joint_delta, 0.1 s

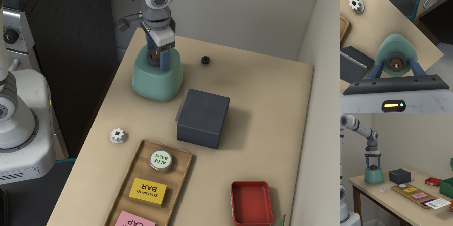R joints -1 7 109 0 64 166, 494 13 116, 0 1 -100, -27 96 1, 72. Torso joints 385. Camera 347 -834 1077, 12 56 -82, 98 -20 0

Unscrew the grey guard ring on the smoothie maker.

R500500500500499500460
